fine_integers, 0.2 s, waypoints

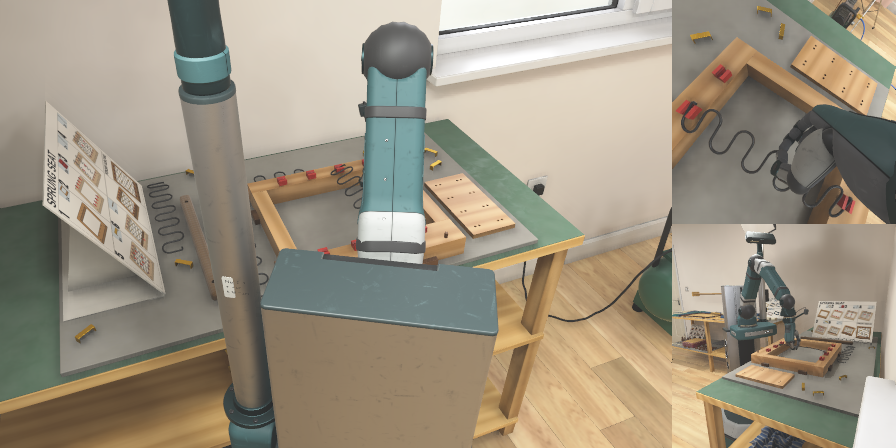R 553 86 81, -12 57 -81, 38 -73 -57, 0, tips 18 38 106, 19 51 108, 6 45 63. Base. Camera -540 -33 830, 78 14 -61, 17 -99 -1
55313,8620,8144,-24648,-5332,-72,0,1833,3788,10588,1913,5104,10809,644,4505,6262,0,0,0

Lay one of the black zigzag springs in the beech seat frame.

55520,8263,7574,-24673,-5214,-110,0,1918,4045,10491,2015,4641,10452,644,4505,6362,9,0,0
